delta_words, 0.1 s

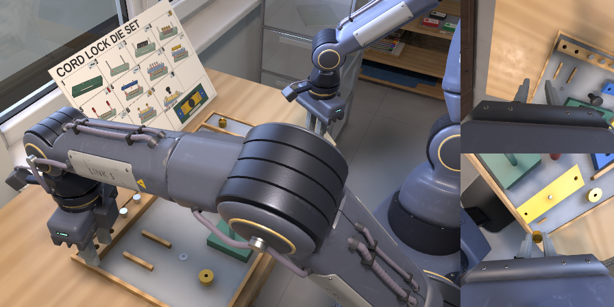R 200 662 800, 0 100 0, -53 0 85, 21. L -210 579 417, 0 100 0, 25 0 97, 32. Base. Camera 740, 0 67 74, 100 0 0

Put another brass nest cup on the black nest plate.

R left 20 up 55 near 25 ccw 6 close 21 L right 0 tipaway 0 B500500500
